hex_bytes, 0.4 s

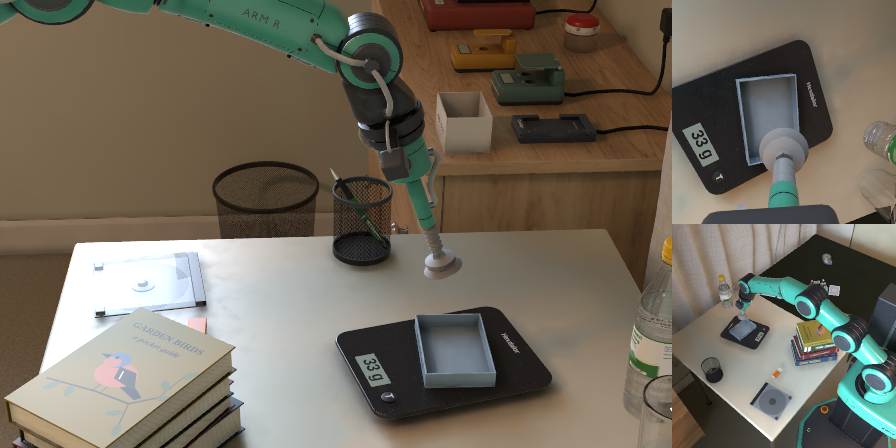R 124 666 1078, 33 94 0, 94 -33 4, 40. Camera 806, 0 49 87, 100 0 0

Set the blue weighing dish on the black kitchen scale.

done
